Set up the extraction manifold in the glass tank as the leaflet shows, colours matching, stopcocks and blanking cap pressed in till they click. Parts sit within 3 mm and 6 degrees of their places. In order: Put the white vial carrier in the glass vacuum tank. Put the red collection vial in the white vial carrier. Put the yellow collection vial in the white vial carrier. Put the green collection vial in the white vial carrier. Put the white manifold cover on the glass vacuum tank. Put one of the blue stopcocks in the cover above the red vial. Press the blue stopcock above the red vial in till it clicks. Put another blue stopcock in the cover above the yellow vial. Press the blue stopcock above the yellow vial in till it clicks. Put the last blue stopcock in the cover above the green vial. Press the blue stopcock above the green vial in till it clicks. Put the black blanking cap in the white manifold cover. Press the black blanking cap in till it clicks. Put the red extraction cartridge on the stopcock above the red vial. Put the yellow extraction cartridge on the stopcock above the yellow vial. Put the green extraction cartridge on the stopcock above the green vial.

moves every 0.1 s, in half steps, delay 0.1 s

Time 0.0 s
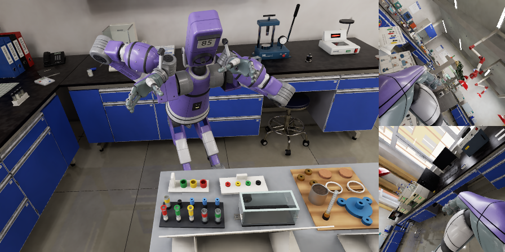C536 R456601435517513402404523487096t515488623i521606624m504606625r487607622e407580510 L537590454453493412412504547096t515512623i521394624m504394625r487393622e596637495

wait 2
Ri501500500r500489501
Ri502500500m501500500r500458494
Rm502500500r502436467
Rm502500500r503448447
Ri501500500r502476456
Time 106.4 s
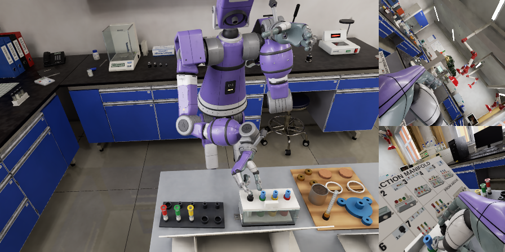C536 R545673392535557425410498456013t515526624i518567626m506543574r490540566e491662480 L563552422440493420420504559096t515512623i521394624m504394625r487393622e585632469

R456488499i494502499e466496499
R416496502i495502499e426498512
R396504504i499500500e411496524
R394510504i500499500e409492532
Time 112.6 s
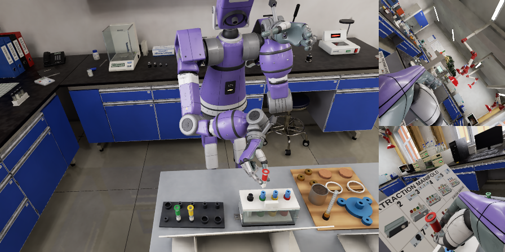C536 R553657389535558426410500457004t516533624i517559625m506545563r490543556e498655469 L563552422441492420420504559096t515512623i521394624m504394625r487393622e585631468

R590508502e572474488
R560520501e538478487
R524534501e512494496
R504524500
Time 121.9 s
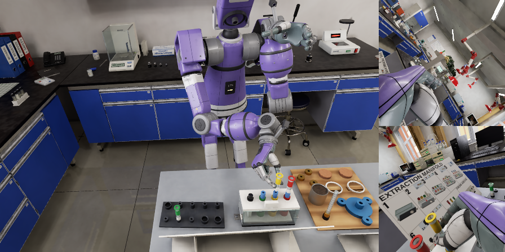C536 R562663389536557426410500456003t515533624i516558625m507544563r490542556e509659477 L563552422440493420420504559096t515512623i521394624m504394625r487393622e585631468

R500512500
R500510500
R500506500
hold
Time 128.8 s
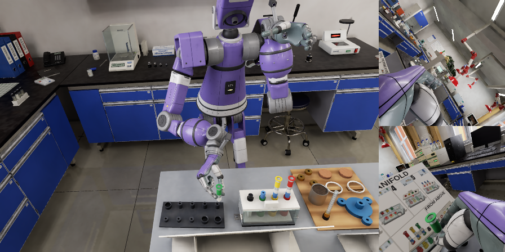C536 R516670388536557426410500457003t515532624i516558625m506544564r490542556e470661486 L563552422441492420420504559096t515512623i521394624m504394625r487393622e585631468

R598458502e581498464
R598460502e583492466
R598464502e585488468
R590476502e577488476
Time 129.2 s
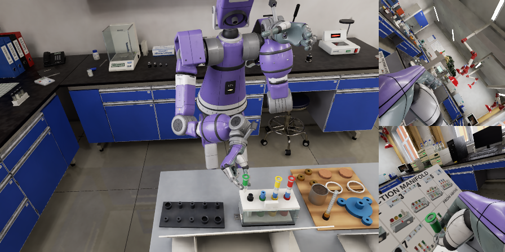C536 R537661389536557426410500457004t515532624i516558625m506545563r490543555e488661478 L563552422441492420420504559096t515512623i521394624m504394625r487393622e585631468

R562500501e552494491
R530522499e522500504
R508524502e502504506
hold
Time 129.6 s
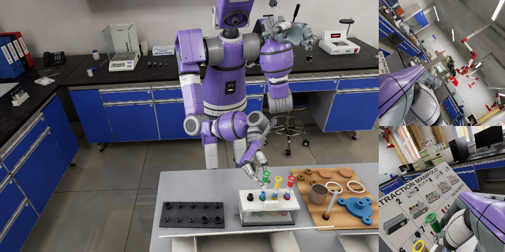C536 R551661389536558426410500457004t515532624i516558625m506545562r490543555e500660476 L563552422440492420420504559096t515512623i521394624m504394625r487393622e585631468

R498502500
hold
R500502500
R500506500
R498510500
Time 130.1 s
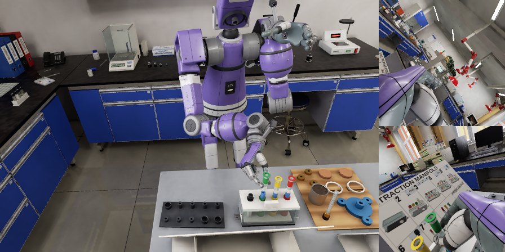C536 R551662389536557426410500456004t515532624i516558625m506545562r490543555e499660476 L563552422440492420420504559096t515512623i521394624m504394625r487393622e585631468

R498512498
R500512498
R500512500
R500510502
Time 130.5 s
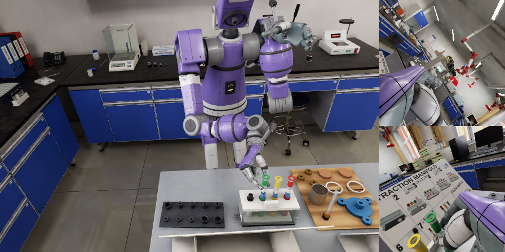C536 R551664389536557426410500456004t515532624i516558625m506545562r490543555e499660477 L563552422440493420420504559096t515512623i521394624m504394625r487393622e585631468

R500506500
hold
hold
R500502500
R500506500t502511496i502489496
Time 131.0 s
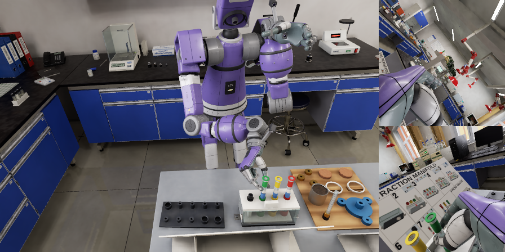C536 R551666389536557426410500456004t515532624i516558625m506545562r490543555e499661477 L563552422440493420420504559096t515512623i521394624m504394625r487393622e585631468

R500508500t501504499i501496499
R500506500t500499500i500501500
hold
Rt499498500i499502500
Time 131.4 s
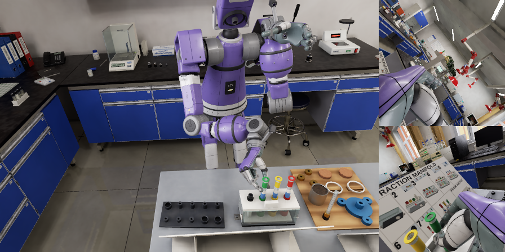C536 R551667389536557426410500456005t516531624i516559626m506545562r490543555e499661478 L563552422440492420420504559096t515512623i521394624m504394625r487393622e585631468

R500502500t499498500i499502500
Rt499494500i499507500m500500502r500499502
Rt500495500r500499505
R500500500t500498500m500499507r500497506
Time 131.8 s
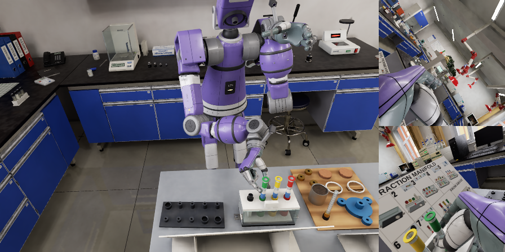C536 R551667389536557426410500456010t515528624i515562626m506545563r490543556e499661478 L563552422440493420420504559096t515512623i521394624m504394625r487393622e585631468

Ri500502500m500499504r500498506
R496496508m500499507r500499505
R488490522m500500505r500500504
R479478534t500495500i500505500m500500505
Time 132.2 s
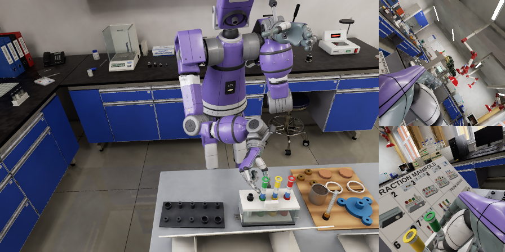C536 R551667390536557426410500456014t515526624i515567626m507543569r490540563e499661478 L563552422440493420420504559096t515512623i521394624m504394625r487393622e585631468

R469468541t500489500i500511500e468508513
R459458539t500484500i500516500m500500502r500500501e462504509
R451448537t500482500i500518500e460502507
R449446535t500481500i500518500e464500505
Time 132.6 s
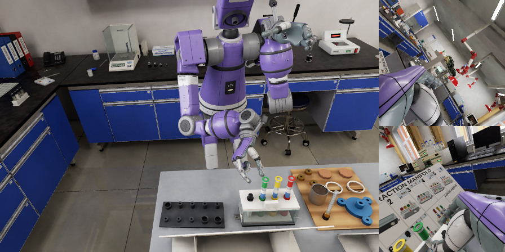C536 R544660398536557426410501456028t515517624i515577626m507543574r490540566e492663481 L563552422440492420420504560096t515512623i521394624m504394625r487393622e585631468

R451448533i500513500e466500505
R457454529e472498503
R468468521e480498500
R482482510e490498498
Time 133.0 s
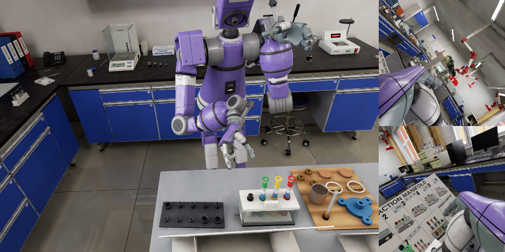C536 R534649405536557426410501456056t515499624i515596626m507543574r490540566e485663482 L563552422440492420420504560096t515512623i521394624m504394625r487393622e585631468

R492492504
hold
hold
hold
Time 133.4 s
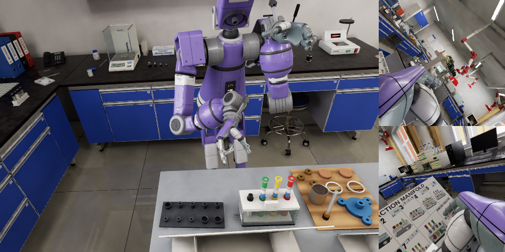C536 R531647407536557426410501456057t515498624i515596626m507543574r490540566e483663482 L563552422440493420420504559096t515512623i521394624m504394625r487393622e585631468

hold
hold
hold
hold
